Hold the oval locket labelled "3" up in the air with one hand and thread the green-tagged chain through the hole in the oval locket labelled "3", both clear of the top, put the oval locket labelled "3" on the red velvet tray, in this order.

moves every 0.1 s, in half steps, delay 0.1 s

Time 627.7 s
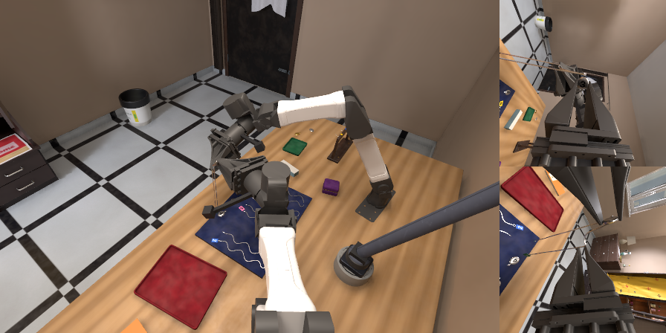C543 R476624381431531434464407494009 L482611376452501588500400501018

hold
R499502498500500500497
hold
hold
R499502498500500500534
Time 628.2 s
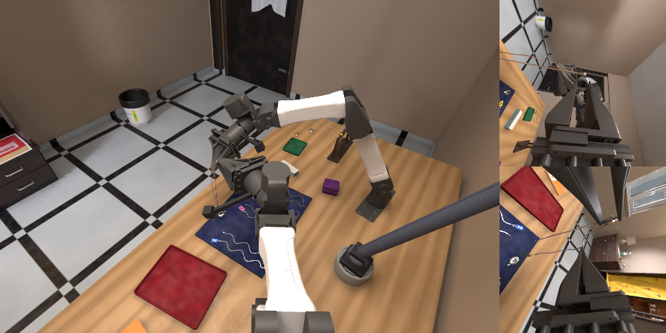C543 R476624381431531434464407494000 L482611376452501588500400501018

R499502498
hold
hold
hold
hold
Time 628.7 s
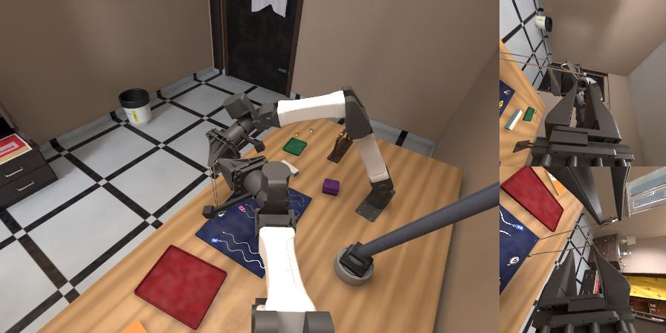C543 R476624381431531434464407494034 L482611376452501588500400501018

hold
hold
hold
hold
hold
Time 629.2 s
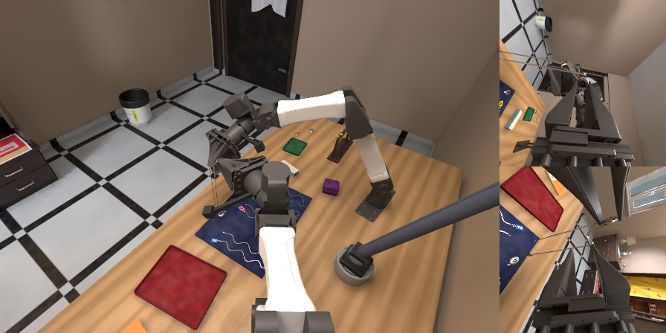C543 R476624381431531434464407494034 L482611376452501588500400501018

hold
hold
hold
hold
hold
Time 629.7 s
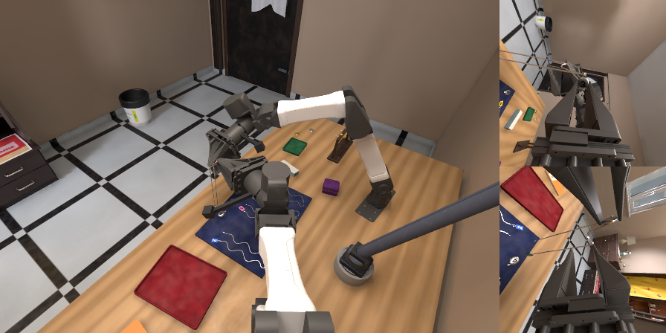C543 R476624381431531434464407494034 L482611376452501588500400501018

hold
hold
hold
hold
hold
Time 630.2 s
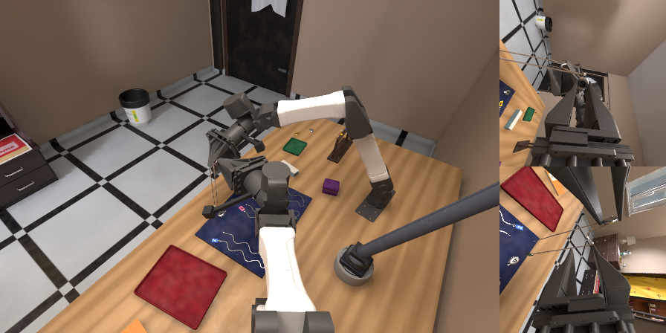C543 R476624381431531434464407494034 L482611376452501588500400501018

hold
hold
hold
hold
hold
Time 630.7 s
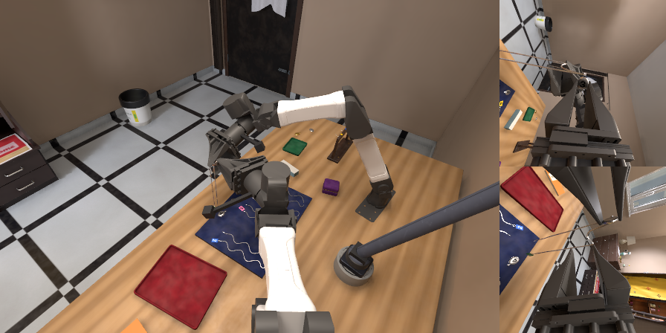C543 R476624381431531434464407494034 L482611376452501588500400501018

hold
hold
hold
hold
hold
